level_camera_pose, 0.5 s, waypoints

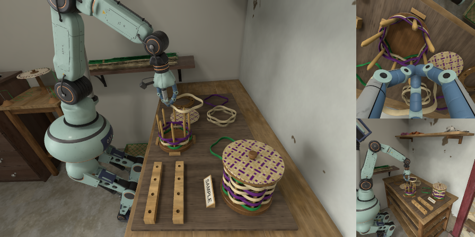R -75 375 677, 5 100 3, 7 -4 100, 0, tips 0 -7 146, 6 3 145, -9 5 147. Base. Camera 591, -5 56 82, 100 9 0
R481594419505600503507496600000t500500500i500500500m500500500 B500500500

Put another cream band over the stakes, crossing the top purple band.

R466596406505600503489497599000t500511494i487493490m516490489
